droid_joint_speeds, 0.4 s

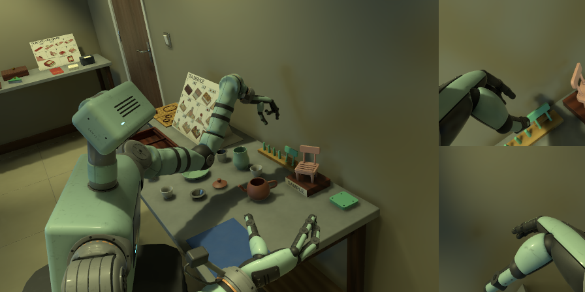R joints 9 61 47 133 -97 49 -97, 425 -302 412, 30 94 17, 95 -30 -4, 81, tips 13 -10 103, 18 89 104, 3 90 105. L joints 56 45 43 79 72 -125 43, 584 546 212, 21 -26 -94, -92 -37 -10, 24, tips 13 -14 104, 13 -64 105, 5 -37 63. Torso joints 163. Base. Camera 334 -787 802, 3 89 -45, 99 -10 -14

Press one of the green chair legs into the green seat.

[0.00, 0.00, 0.00, 0.00, 0.00, 0.00, 0.00, 0.00, 0.000, 0.000, 0.000, 0.000, 0.000, 0.000, 0.000, 0.000, 0.000, -0.25, 0.19, -0.08, -0.30, -0.25, 0.31, -0.72, 0.70, 0.000, 0.000, 0.000, 0.000, 0.000, 0.000, 0.000, 0.000, 0.000, 0.000, 0.000, 0.000, 0.000]
